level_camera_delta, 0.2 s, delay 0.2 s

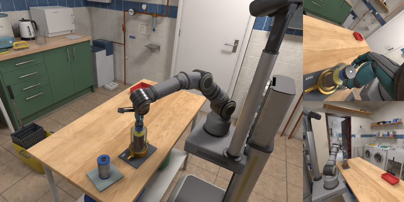R -24 547 729, 0 100 0, 7 0 100, 46, tips 13 10 104, 17 68 105, 4 68 105. Base. Camera 1558, 3 50 86, 100 -6 0

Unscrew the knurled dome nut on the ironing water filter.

R500500500500507500491t500508500i500495500m500498500 B500500500
